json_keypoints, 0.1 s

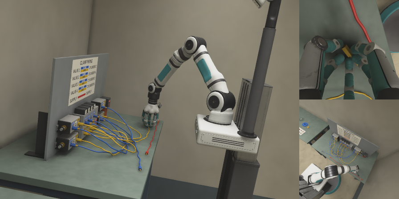R 442 -358 21, 1 -6 -100, -14 99 -6, 24, tips 0 -33 148, 17 -6 146, 8 10 146, -9 12 147, -17 -6 147. Base. Camera 285 1620 565, 9 -98 -19, -98 -12 15
{"arm": {"points": [440.3, -350.9, 140.4, 444.8, -379.7, 21.9, 438.7, -336.0, 19.3], "thumb": [0.0, -32.8, 147.8], "index": [17.4, -5.7, 146.3], "middle": [8.1, 9.6, 146.3], "ring": [-8.9, 12.1, 147.2], "little": [-17.4, -5.8, 146.8]}, "base": [0.0, 0.0, 0.000]}

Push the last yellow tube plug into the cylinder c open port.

{"arm": {"points": [439.8, -348.5, 138.3, 443.6, -377.2, 20.1, 438.0, -337.6, 17.1], "thumb": [0.0, -30.8, 146.8], "index": [15.4, -4.7, 147.2], "middle": [8.1, 10.6, 147.3], "ring": [-7.9, 11.1, 147.2], "little": [-14.4, -4.8, 146.8]}, "base": [0.1, 0.0, 0.000]}
